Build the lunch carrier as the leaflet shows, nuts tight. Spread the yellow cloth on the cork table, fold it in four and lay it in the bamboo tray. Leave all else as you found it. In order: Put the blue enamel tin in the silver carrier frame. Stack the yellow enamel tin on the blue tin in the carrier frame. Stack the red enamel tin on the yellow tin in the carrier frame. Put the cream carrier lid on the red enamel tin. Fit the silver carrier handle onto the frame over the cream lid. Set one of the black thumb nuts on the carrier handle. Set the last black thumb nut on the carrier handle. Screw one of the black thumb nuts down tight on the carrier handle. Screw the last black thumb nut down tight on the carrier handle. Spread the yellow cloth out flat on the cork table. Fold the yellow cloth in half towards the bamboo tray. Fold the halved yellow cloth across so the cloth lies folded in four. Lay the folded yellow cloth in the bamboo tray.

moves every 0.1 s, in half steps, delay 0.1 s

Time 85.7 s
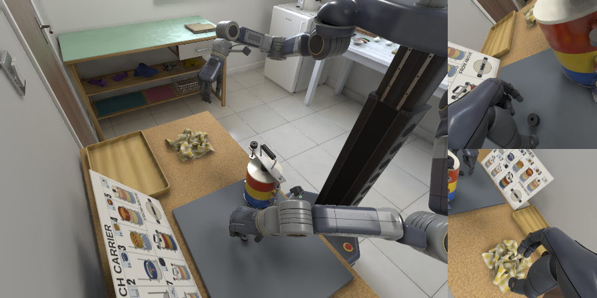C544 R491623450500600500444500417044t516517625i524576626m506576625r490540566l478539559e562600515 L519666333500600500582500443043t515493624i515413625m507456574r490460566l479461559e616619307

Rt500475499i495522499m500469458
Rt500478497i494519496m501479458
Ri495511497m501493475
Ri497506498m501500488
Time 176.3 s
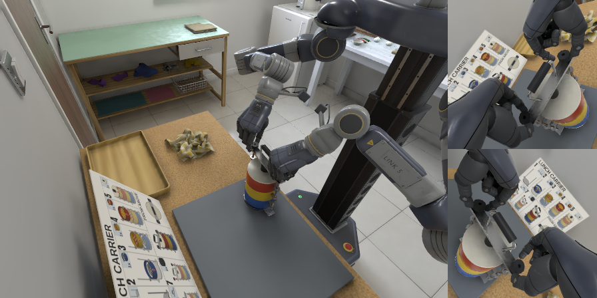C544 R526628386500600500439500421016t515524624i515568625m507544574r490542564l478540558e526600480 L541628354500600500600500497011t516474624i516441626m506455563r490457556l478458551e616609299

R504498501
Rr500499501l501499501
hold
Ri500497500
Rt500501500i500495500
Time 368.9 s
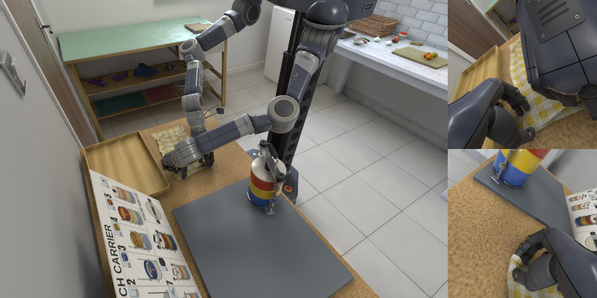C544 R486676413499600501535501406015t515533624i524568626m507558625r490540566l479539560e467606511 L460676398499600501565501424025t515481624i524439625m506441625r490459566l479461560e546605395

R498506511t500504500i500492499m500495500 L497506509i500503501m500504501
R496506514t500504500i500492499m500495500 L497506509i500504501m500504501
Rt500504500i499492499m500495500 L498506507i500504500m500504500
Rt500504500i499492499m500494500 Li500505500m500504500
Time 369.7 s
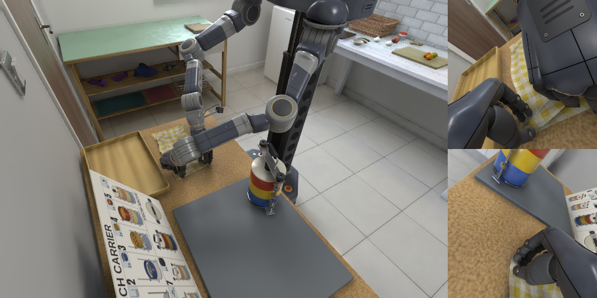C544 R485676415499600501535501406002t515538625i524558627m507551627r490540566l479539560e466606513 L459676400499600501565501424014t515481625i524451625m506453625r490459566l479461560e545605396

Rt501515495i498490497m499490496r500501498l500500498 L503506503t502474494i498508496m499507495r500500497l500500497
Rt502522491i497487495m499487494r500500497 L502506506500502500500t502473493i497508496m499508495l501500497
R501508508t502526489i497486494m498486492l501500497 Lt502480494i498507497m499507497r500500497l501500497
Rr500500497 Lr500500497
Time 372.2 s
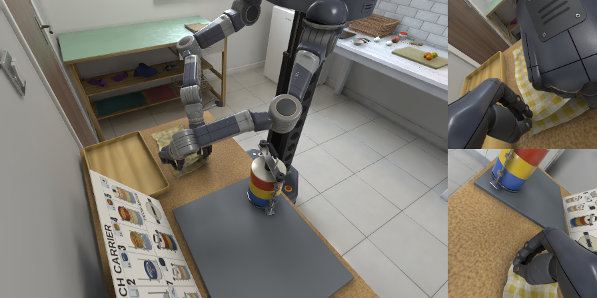C544 R485670416499600502535502406000t516540625i523548624m507551627r490542556l478541551e464603514 L459670400500600501564501424000t515466624i523454624m505457623r489458556l478458551e547603394

L498510507
L499512509497500497500
L498512507
L498512507496500499500
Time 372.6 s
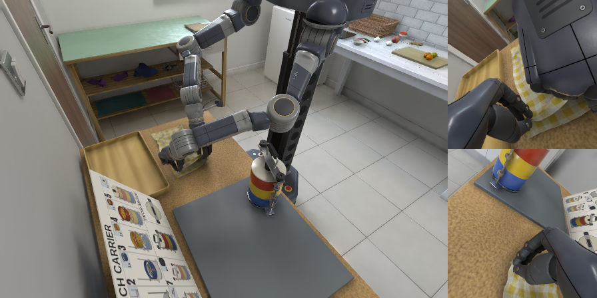C544 R485670416499600502535502406000t516540625i523548624m507551627r490542556l478541551e464603514 L459672401502600499565498424000t515466624i523454624m505457623r489458556l478458551e546604394

L498510507496500499500
L498510507497500497500
L498510507497500497500
hold
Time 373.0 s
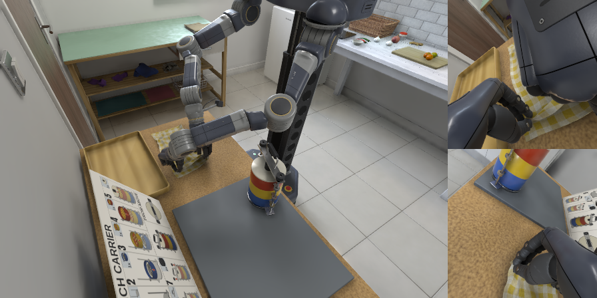C544 R485670416499600502535502406000t516540625i523548624m507551627r490542556l478541551e464603514 L458675402503600497565495424000t515467624i523455624m505457623r489458556l478458551e544604396

L501500504
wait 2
Lt501485495i497506497m500505497
Lt496517501i500496501m499496500
hold
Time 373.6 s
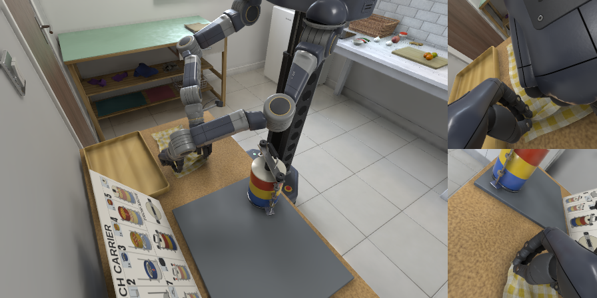C544 R485670416499600502535502406000t516540625i523548624m507551627r490542556l478541551e464603514 L458675402503600496565495424000t515467624i523454624m505457623r489458556l478458551e544604396

Lt496517501i500496501m499495500
Lt497517500i500496501m499495501r500499500
Lt498513500i500496501m500494502
Lt498511499i499496501m500494502
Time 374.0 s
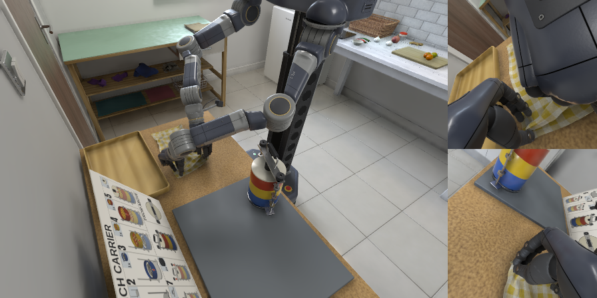C544 R485670416499600502535502406000t516540625i523548624m507551627r490542556l478541551e464603514 L458676402503600496565495424023t511488625i523449625m504451624r490457556l478458551e544604396

Lt498508499i499496500
Lt499506499i499497500
Li499499500
Li499500500
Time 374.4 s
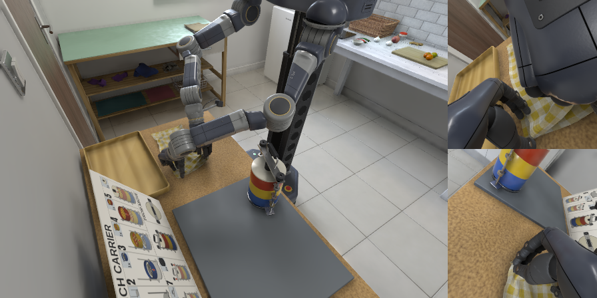C544 R485670416499600502535502406000t516540625i523548624m507551627r490542556l478541551e464603514 L458676402503600496565495424036t509497624i522446625m504446625r490457556l478458551e544604396

hold
hold
L506498506503500503500e505500496
L511500507508500506500e513506496
L509502503509500508500
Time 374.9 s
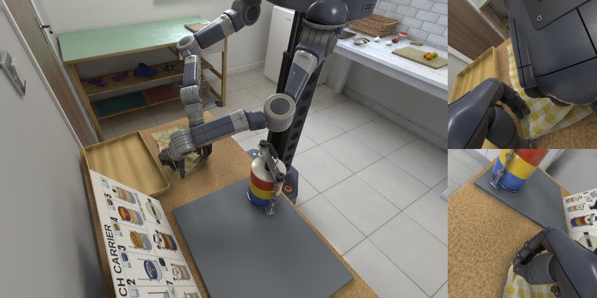C544 R485670416499600502535502406000t516540625i523548624m507551627r490542556l478541551e464603514 L458675403503600497565496424038t509499624i521446625m504446625r490457556l478458551e544604396

L505504503506500506500
L503506503503500503500
L503506501
hold
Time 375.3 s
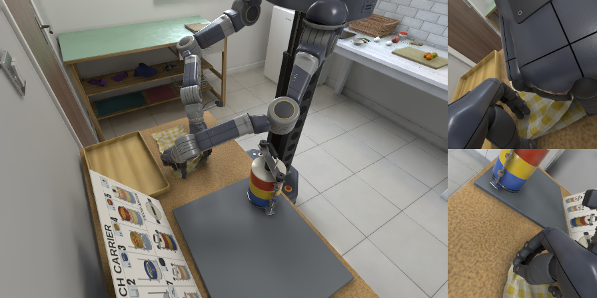C544 R485670416499600502535502406000t516540625i523548624m507551627r490542556l478541551e464604514 L459676403498600502565503424038t509499624i521446625m504446625r490457556l478458551e547606395

R501498502
L503504501
hold
L503504501500500500500
L503506501501500502500
L504506501503500503500
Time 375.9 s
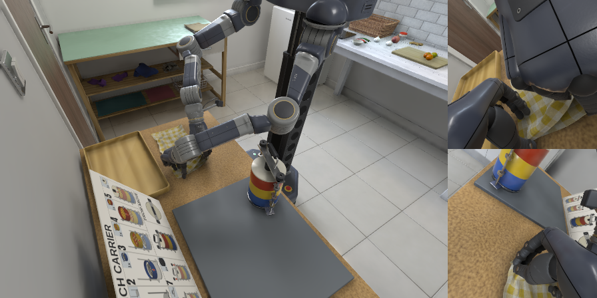C544 R485670416499600502535502406000t516540625i523548624m507551627r490542556l478541551e464604514 L459676403498600503565504424038t509499624i521447625m504446625r490457556l478458551e547607396

hold
Lt501497501
Lt502495501
Lt503492502
Lt504485501
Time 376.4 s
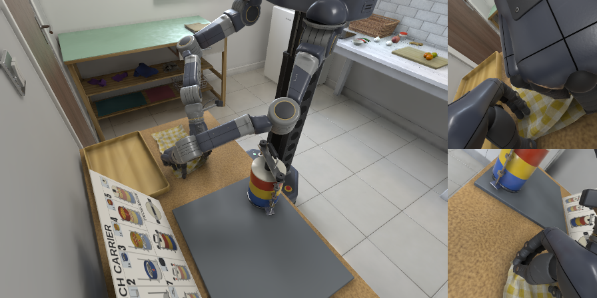C544 R485670416499600502535502406000t516540625i523548624m507551627r490542556l478541551e464603514 L459676403497600504565505424038t509499624i521446625m504446625r490457556l478458551e547607396

Lt504480500
hold
Lt503483500
hold
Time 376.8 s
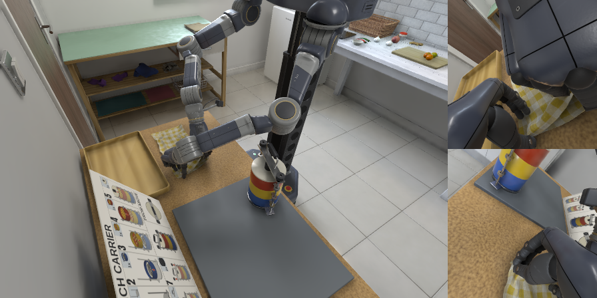C544 R485670416499600502535502406000t516540625i523548624m507551627r490542556l478541551e464604514 L459676402497600503565504424033t510494625i521446625m504446625r490457556l478458551e547607395

hold
hold
hold
hold
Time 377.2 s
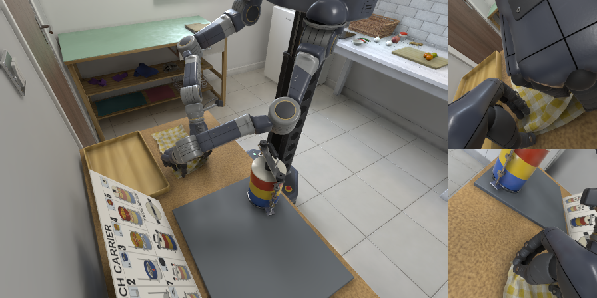C544 R485670416499600502535502406000t516540625i523548624m507551627r490542556l478541551e464604514 L459676403497600503565504424028t512488625i521446625m504446625r490457556l478458551e547607395

hold
hold
L500508506500500500500
hold
L500506506500500500500
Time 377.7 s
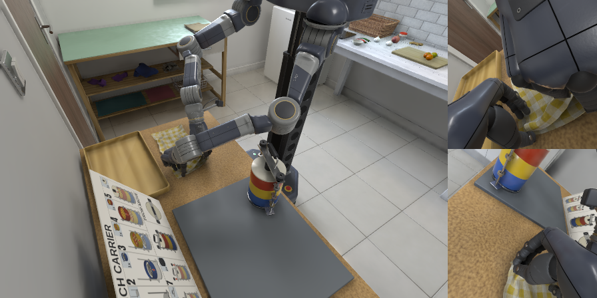C544 R485670416499600502535502406000t516540625i523548624m507551627r490542556l478541551e464604514 L459676403498600502565503424026t513487625i521446625m504446625r490457556l478458551e547607395

L502506506499500498500
hold
L500506506500502500500t501490499
Lt501488499
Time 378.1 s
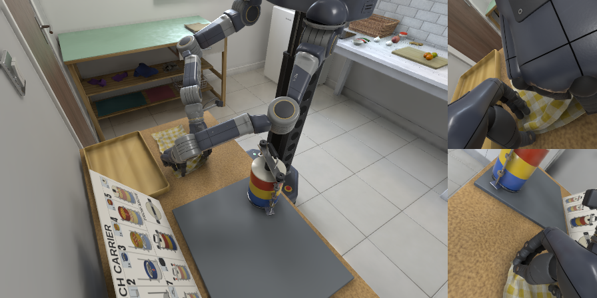C544 R485670416499600502535502406000t516540625i523548624m507551627r490542556l478541551e464604514 L459676403499600501565502424026t512486625i521446625m504446625r490457556l478458551e547606395

L502504506500500500500t502486499
Lt502487499
Lt502489498
Lt502489498
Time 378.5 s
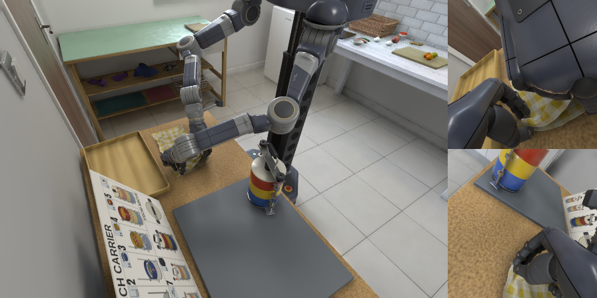C544 R485670416499600502535502406000t516540625i523548624m507551627r490542556l478541551e464604514 L459676403499600501565501424016t513477625i521446625m504446625r490457556l478458551e547606395

Lt502490498
hold
hold
hold
